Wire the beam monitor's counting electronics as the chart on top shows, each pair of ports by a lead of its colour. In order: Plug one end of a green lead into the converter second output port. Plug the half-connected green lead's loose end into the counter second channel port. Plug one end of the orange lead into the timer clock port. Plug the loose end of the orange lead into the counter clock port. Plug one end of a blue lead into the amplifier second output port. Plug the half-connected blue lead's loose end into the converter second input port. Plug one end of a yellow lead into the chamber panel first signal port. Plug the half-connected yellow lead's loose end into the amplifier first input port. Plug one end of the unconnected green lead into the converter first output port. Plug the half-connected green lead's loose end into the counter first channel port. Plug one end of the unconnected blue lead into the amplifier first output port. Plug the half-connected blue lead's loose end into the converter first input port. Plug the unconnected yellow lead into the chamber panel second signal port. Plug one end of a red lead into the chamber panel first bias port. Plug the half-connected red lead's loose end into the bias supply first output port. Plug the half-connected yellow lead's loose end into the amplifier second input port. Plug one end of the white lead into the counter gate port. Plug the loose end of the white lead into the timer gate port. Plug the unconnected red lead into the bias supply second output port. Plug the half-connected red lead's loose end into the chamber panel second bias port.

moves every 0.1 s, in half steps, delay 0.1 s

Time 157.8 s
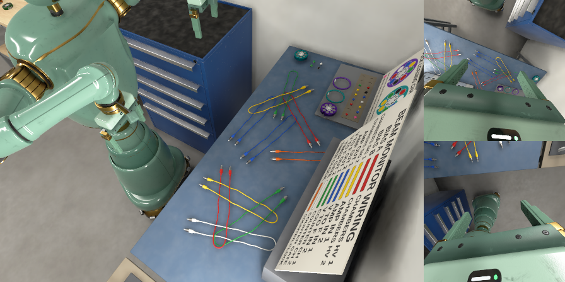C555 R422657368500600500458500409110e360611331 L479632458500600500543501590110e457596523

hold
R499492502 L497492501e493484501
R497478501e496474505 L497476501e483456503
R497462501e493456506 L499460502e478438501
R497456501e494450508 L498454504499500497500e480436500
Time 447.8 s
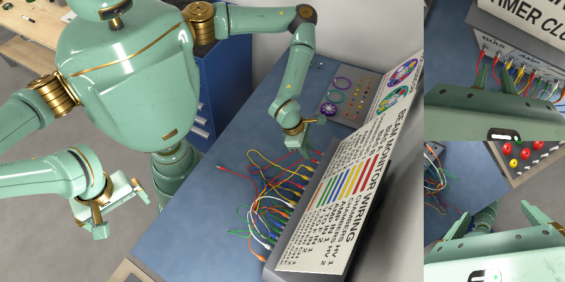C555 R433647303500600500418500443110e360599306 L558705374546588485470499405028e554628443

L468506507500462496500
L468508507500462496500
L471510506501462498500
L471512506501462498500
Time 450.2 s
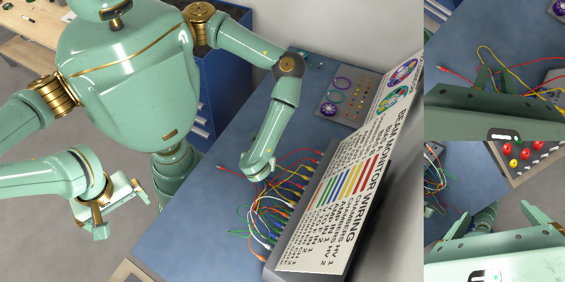C555 R433647303500600500418500443110e360599306 L518719379511580559598500482028e538633399

L470510503503462499500
L471510502502462501500
L468510503502462501500e505522513
L467510504502462501500e508524517
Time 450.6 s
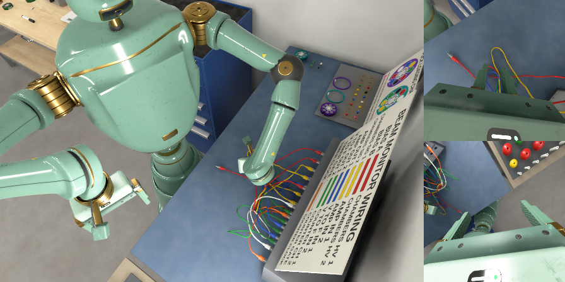C555 R433647303500600500418500443110e360599306 L510722380492578562599500514028e537637400

L470512503502464501500
L469512501502462501500
L469510501501462503500
L470510503501462503500
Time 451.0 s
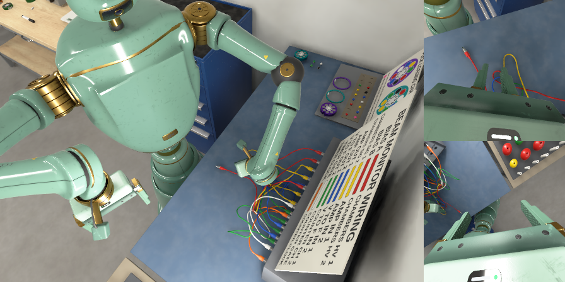C555 R433647303500600500418500443110e360599306 L503724380474577559591500541028e539640403

L468510503501462503500
L468510503503462504500
L469512501503462504500
L469514501501462503500
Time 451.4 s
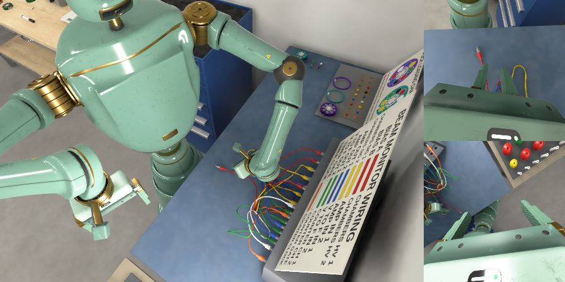C555 R433647303500600500418500443110e360599306 L496726380457575550576500565028e541643407

L470514503501464503500
L470516503501462503500
L471522502501462503500
L471532504499468502500
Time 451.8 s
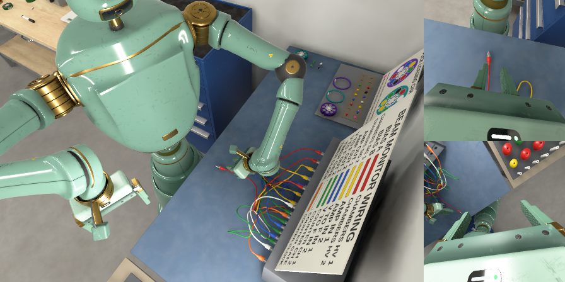C555 R433647303500600500418500443110e360599306 L490730380443573537554500584028e543647413

L475540506499478502500
L484530506500488500500
L495514502
L499504502498498499500
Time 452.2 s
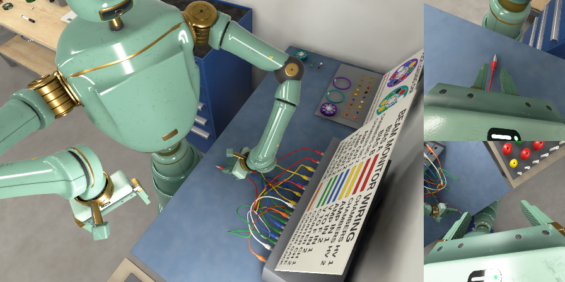C555 R433647303500600500418500443110e360599306 L486737381438573529542500591028e542651415

hold
hold
hold
L498500499
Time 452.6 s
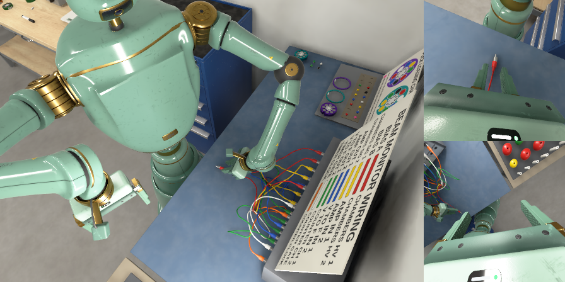C555 R433647303500600500418500443110e360599306 L486737381438573528541500591028e543651416

L497502501
L494504504
L491506505500498500500
L491506505
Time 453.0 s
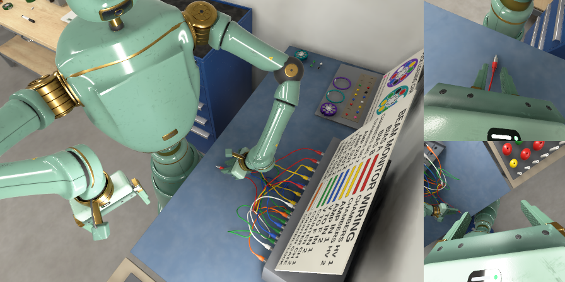C555 R433647303500600500418500443110e360599306 L484738381438573528541500591028e542652416

L493504506499498497500
L494504504
L494504504
L492506503500498500500
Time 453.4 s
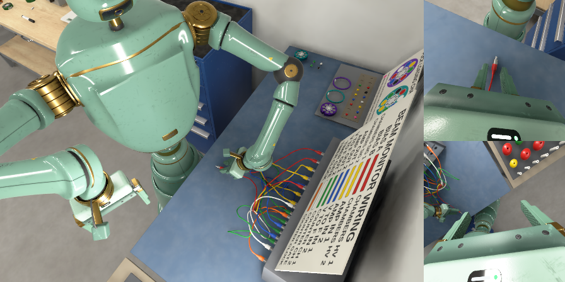C555 R433647303500600500418500443110e360599306 L483739382438574527540500592028e542652416

L491506505
L491506505
L494506504
L494506504
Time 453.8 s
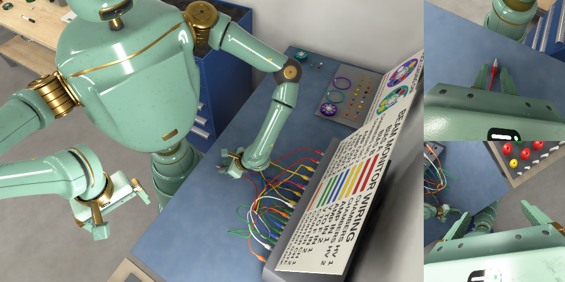C555 R433647303500600500418500443110e360599306 L481741383438574526539500592028e542653416

L494506504
L492506503
L495506502
L497506501
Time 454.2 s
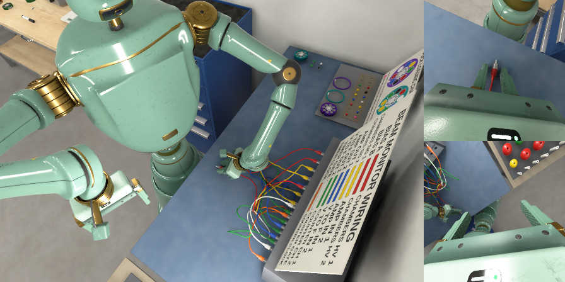C555 R433647303500600500418500443110e360599306 L480742383438574526539500592028e541654416

L499508502
L500500500
hold
hold
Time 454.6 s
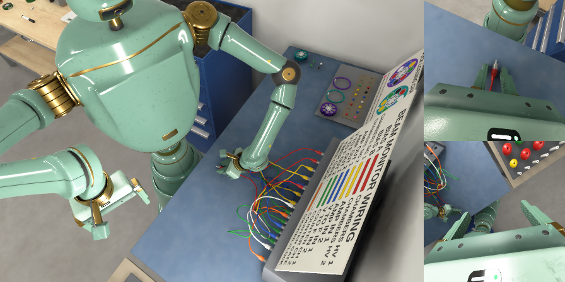C555 R433647303500600500418500443110e360599306 L480742383438574526539500592028e541654416

L499500502
hold
hold
L499500502500500500472
hold
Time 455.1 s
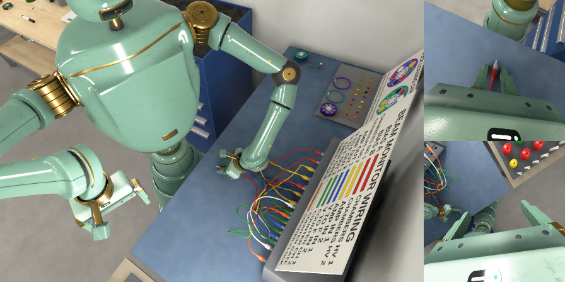C555 R433647303500600500418500443110e360599306 L480742384438574526539500592011e541654416

hold
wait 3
L500474500498508499500
L501452498498518499500
L507448494501526498500
